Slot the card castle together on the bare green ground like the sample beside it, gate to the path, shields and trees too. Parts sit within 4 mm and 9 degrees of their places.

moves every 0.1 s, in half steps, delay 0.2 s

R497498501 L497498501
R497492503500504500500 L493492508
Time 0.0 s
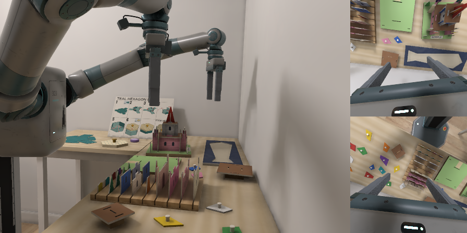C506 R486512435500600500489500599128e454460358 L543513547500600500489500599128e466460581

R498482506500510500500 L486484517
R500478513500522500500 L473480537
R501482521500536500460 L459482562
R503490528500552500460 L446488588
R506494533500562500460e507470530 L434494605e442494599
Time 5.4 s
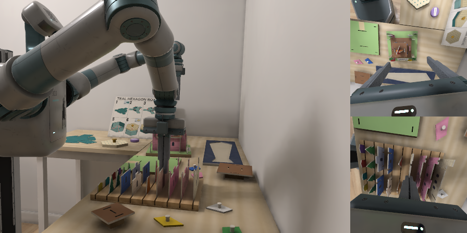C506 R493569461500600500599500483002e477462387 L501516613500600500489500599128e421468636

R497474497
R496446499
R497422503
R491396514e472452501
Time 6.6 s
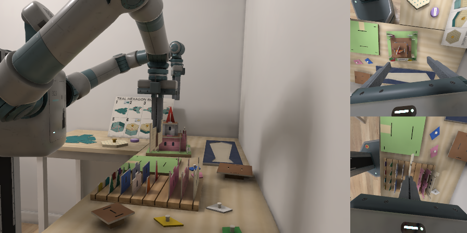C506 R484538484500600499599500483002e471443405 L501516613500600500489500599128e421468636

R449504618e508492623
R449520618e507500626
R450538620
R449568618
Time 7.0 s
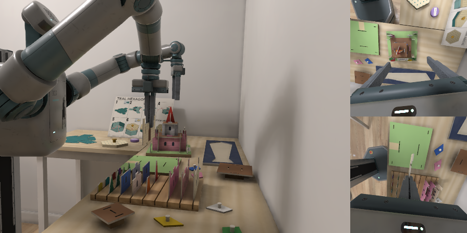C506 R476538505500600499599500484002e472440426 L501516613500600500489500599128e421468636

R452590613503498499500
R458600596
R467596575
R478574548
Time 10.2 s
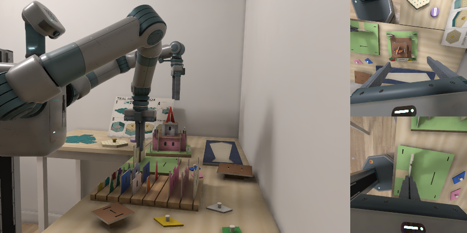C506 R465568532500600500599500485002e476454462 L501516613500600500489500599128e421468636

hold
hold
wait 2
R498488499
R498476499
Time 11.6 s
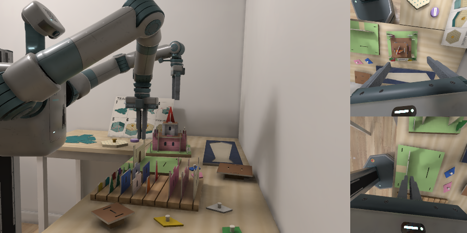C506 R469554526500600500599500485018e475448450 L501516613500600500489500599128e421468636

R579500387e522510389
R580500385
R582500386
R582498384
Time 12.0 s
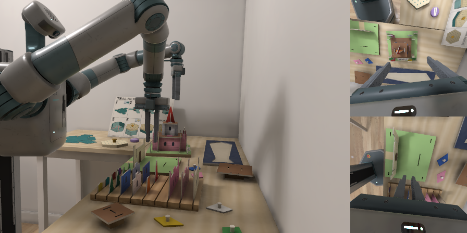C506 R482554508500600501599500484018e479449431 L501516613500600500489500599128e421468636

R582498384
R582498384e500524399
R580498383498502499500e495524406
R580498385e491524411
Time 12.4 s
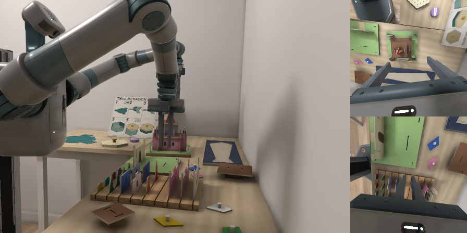C506 R497554488500600500599500485018e480453411 L501516613500600500489500599128e421468636

R580498385e493530413
R579498387e490530421
R571500399
R559500416
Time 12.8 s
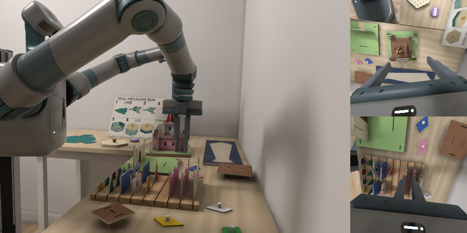C506 R511554469499600500599501484018e478458395 L501516613500600500489500599128e421468636

R540506442
R524512466
R509512484
hold
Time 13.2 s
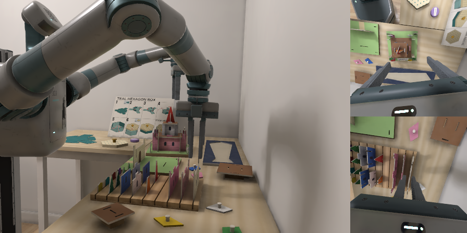C506 R519555457500600500599500484018e477461388 L501516613500600500489500599128e421468636

hold
hold
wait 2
R499504497
R499512497
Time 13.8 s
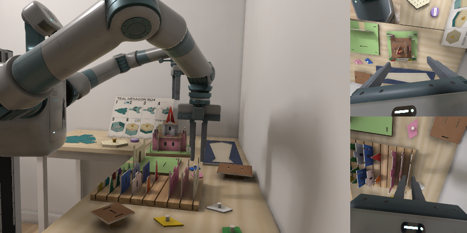C506 R519556457500600500599500484018e477462388 L501516613500600500489500599128e421468636

R499528497500502500500
R499540497
R498550499e519536500
R498550499e521548494
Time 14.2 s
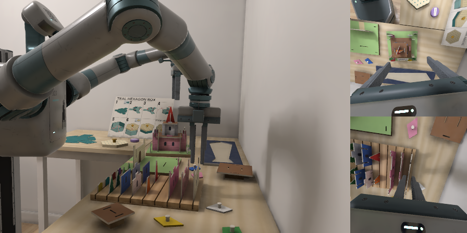C506 R520560457500600500599500483018e478464388 L501516613500600500489500599128e421468636

R499542497
R499528497
hold
hold
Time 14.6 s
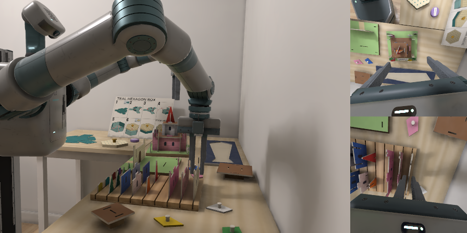C506 R520568457500600500599500483018e481470387 L502516613500600500489500599128e421468636

R498500499
R498500499501500498481
hold
hold
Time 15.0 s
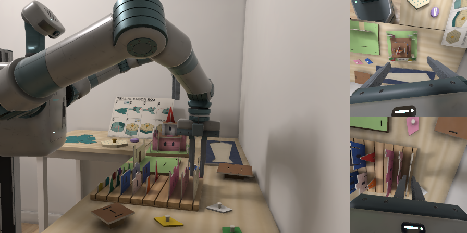C506 R520569457500600500599500483004e481471387 L501516613500600500489500599128e421468636

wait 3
R499488497
R498472499
R498442499
R497416503
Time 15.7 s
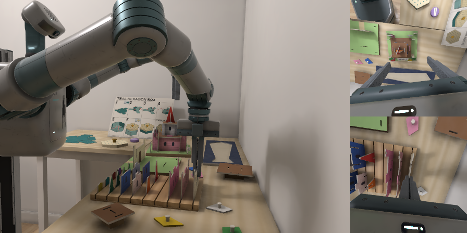C506 R520568457501600500599499483002e481470387 L502516613500600500489500599128e421468636

R499394516
R498386537e489450534
R498398569e502452564
R495422597499498502500e513460588
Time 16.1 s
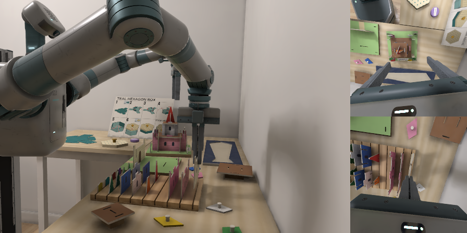C506 R520554458501600500598499483002e478463388 L501516613500600500489500599128e421468636

R493452618e523474604
R486476626e525486611
R479490628e523492611
R470498625e517496609
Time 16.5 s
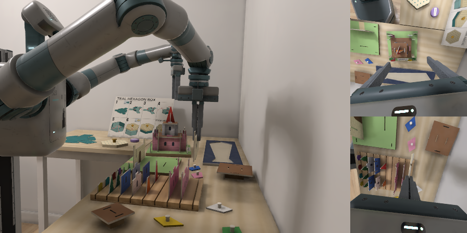C506 R519542475500600499599500484002e480457404 L501516613500600500489500599128e421468636

R461498620e512496603
R451500617503498499500e507496599
R440508611
R431522608
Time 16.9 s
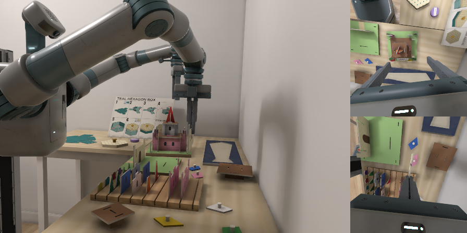C506 R514541497500600499599500484002e482455422 L501516613500600500489500599128e421468636

R421550605
R418574597
R422592584
R434596567e507538582
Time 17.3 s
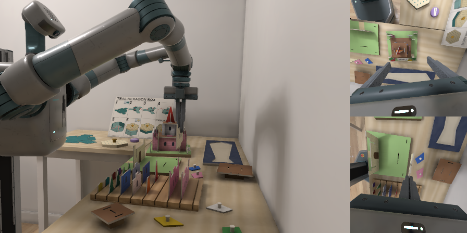C506 R503546516500600500599500484002e483456438 L501516613500600500489500599128e421468636

R454578544502498501500
R471554524
R486528510
hold
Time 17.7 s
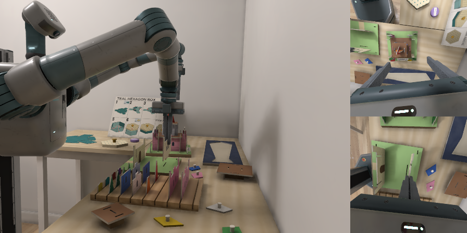C506 R493562527500600500599500485002e484461449 L501516613500600500489500599128e421468636

hold
hold
hold
R499500497
R499502497
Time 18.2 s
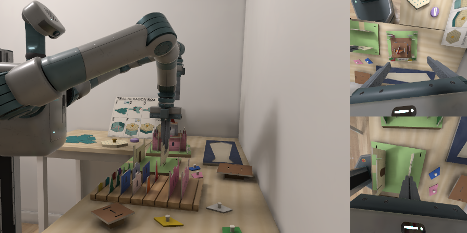C506 R492564528500600500599500485002e484462450 L501516613500600500489500599128e421468636

R499506497
R499508497
R499512497
R499512497
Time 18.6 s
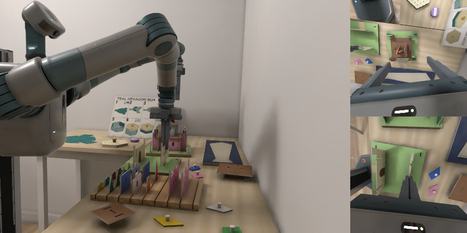C506 R492565528500600500599500485002e484463450 L501516613500600500489500599128e421468636

R497514497
R497512497
R497512497
hold
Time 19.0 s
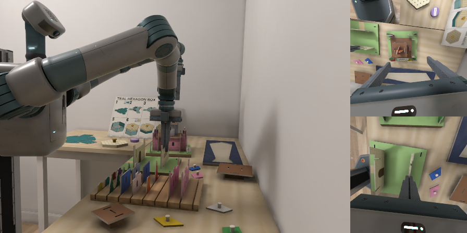C506 R492568528500600500599500485002e485464450 L501516613500600500489500599128e421468636

hold
hold
hold
R499498497500500500500
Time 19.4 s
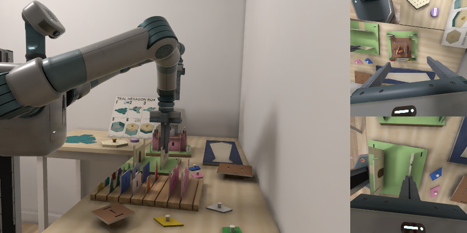C506 R492569528500600500599500485002e485465451 L501516613500600500489500599128e421468636

hold
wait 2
R499498497500500500510
R499498497500500500507
hold
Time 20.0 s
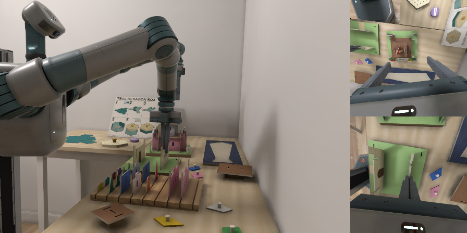C506 R492569528500600500599500485002e485465451 L501516613500600500489500599128e421468636

hold
hold
hold
R498486499
R498472499
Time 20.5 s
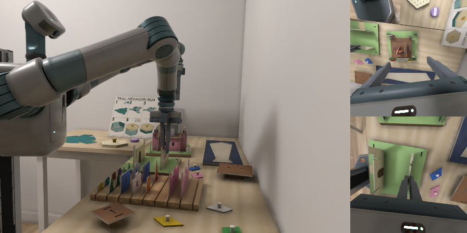C506 R492569528500600500599500485007e485465451 L501516613500600500489500599128e421468636

R498446499
R497426497
R500426487
R503438472
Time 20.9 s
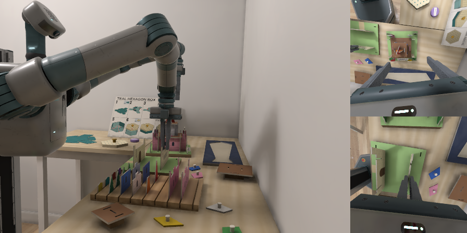C506 R492561528500600500599500485007e484461449 L501516613500600500489500599128e421468636

R507462446
R510482417500502500511
R515494389e503486402
R517498371e500488384
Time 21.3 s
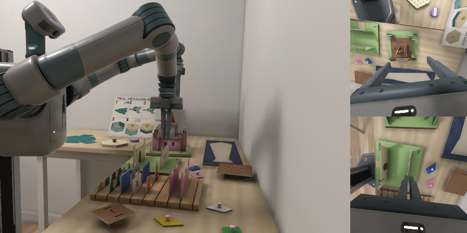C506 R493553520500600500599500485012e483457441 L501516613500600500489500599128e421468636

R518498361e496492377
R517498358e492498371
R517498358e487504372
R519498359e483510372
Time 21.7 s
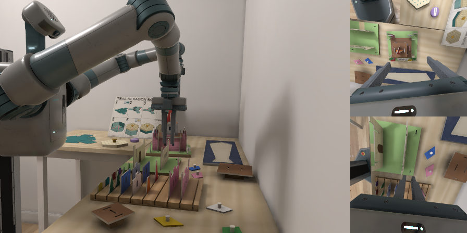C506 R496553498500600500599500484018e482454419 L501516613500600500489500599128e421468636

R519498359500502500500e476512374
R518500363
R515508379
R512518401
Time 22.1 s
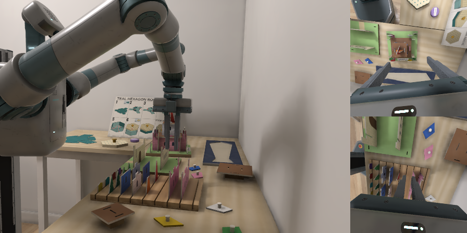C506 R500553474500600501599500484018e477456397 L501516613500600500489500599128e421468636

R507526433
R505530460
R502522482
hold
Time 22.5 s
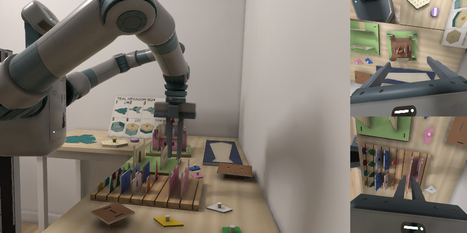C506 R501557461500600501599500484018e475460385 L501516613500600500489500599128e421468636

R499502497
hold
hold
R498506499
R498518499
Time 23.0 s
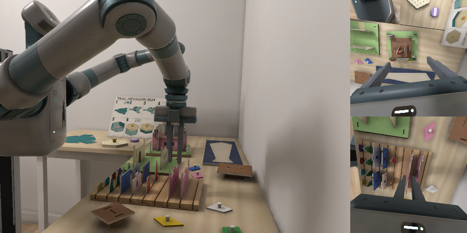C506 R502559460500600500599500484018e475461384 L501516613500600500489500599128e421468636

R498538499e514514515
R499552497500502500500e518522514
R499550497
R499538497
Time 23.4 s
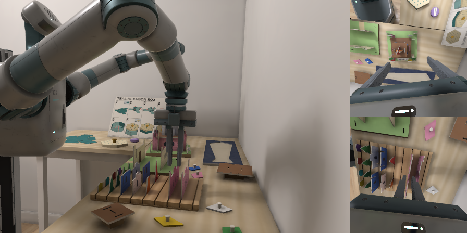C506 R502564460500600500599500483018e477463386 L501516613500600500489500599128e421468636

R498520499
hold
hold
hold
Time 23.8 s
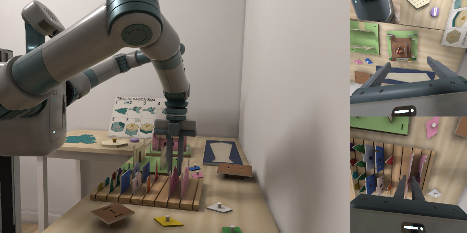C506 R502569460500600500598500483018e478465386 L501516613500600500489500599128e421468636

R499500497500500500481
hold
hold
hold
